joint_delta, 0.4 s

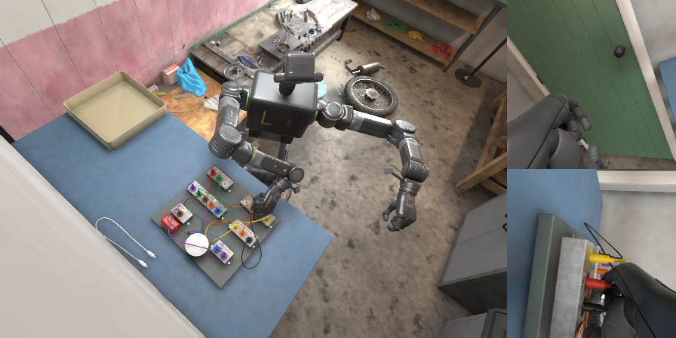R joints 115 -1 -112 98 57 -113 71, 502 -51 60, 13 -80 -59, 99 11 8, 0, tips 12 36 105, 18 56 109, 7 45 63, -11 43 56, -22 42 51. L joints 86 87 -55 102 89 -50 18, 533 441 191, 37 -21 -91, -93 0 -38, 11, tips 17 -29 106, 17 -65 108, 6 -44 74, -10 -40 66, -21 -39 59. Torso joints 184. Base. Camera 968 -122 1103, -53 4 -85, -13 98 13

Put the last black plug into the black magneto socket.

R522494490500522512498500t509527481i507474478m500500500r500500500l500500501 L502500501500500498500499t499500500i500500500m500500500r500500500l500500500 B500500500
